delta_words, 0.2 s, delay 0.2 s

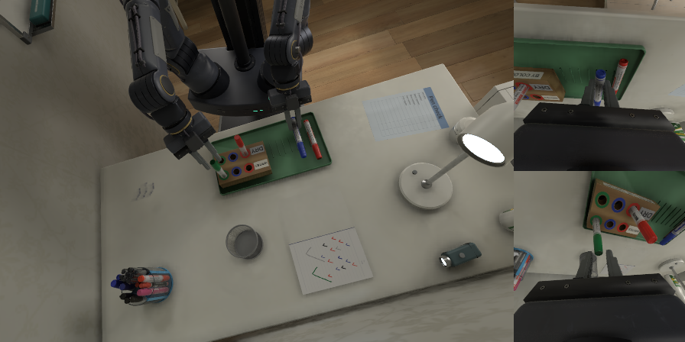R -227 617 277, 27 91 -31, 81 -4 58, 25. L -9 717 422, 8 91 -42, 98 0 20, 15. Base. Camera 774, -16 92 36, 99 17 0

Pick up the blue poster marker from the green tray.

R right 4 up 44 near 15 tipaway 8 cw 8 tipright 10 open 8 L left 7 up 54 near 29 tipnear 2 cw 15 tipright 1 close 15 B500500500
